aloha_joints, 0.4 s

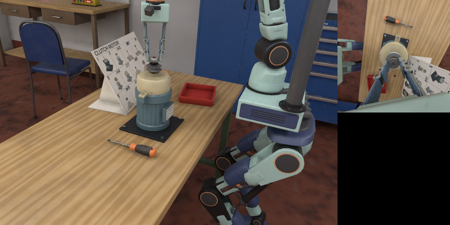R joints -31 11 -4 100 1 69 -91, 421 207 297, 0 0 -100, 88 48 0, 34. Torso joints 265. Base. Camera -41 1136 606, 35 -82 -46, -91 -41 4
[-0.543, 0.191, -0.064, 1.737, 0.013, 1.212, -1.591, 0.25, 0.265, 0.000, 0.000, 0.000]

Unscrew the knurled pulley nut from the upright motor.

[-0.437, 0.193, 0.054, 1.733, -0.008, 1.217, -2.534, 0.00, 0.265, 0.000, 0.000, 0.000]
